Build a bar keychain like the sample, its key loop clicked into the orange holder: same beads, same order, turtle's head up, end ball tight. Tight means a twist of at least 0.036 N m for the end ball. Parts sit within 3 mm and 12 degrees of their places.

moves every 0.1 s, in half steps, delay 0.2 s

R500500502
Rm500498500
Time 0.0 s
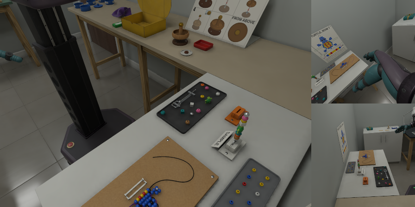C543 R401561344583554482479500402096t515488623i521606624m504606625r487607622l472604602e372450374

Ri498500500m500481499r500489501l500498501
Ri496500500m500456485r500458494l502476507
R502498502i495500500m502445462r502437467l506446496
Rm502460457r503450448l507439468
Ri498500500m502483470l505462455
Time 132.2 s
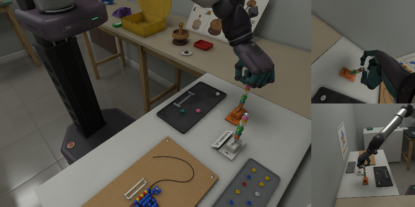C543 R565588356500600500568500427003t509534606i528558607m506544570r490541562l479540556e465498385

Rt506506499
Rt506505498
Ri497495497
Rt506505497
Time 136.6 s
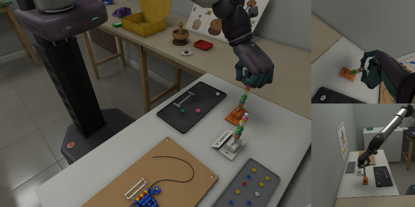C543 R565588356500600500568500427000t511536607i525554608m506544570r490541562l479540556e465498385

Rt506506497
Rt506506496i497495496
hold
hold
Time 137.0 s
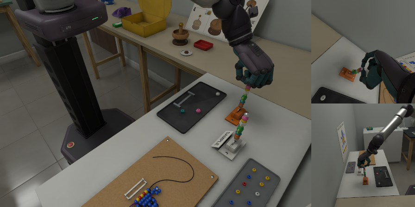C543 R565588356500600500568500427000t515535606i522555608m506544570r490541562l479540556e465498385

Rt502499500i499502500
Rt501498500i499505500
Rt501497500i500505500
Rt497499500i503503500
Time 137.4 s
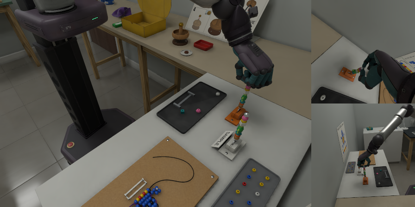C543 R565588356500600500568500427002t518534606i519557608m506544570r490541562l479540556e465498385

Rt493500500i507499500
Rt490502500i509497500
Rt492503500i506496500
Rt497504499i502495499
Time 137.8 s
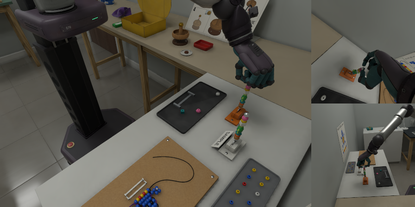C543 R565588356500600500568500427005t515532606i522561608m506544570r490541562l479540556e465498385

Rt502506499i497493498
Rt505508498i495492497
Rt506506499
Rt506505498
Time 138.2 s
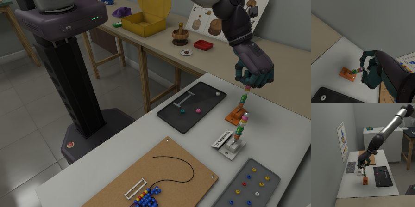C543 R565588356500600500568500427000t509536606i527555607m506544570r490541562l479540556e465498385

Ri497495497
Rt506505497
Rt506505497i496495497
Rt506505496
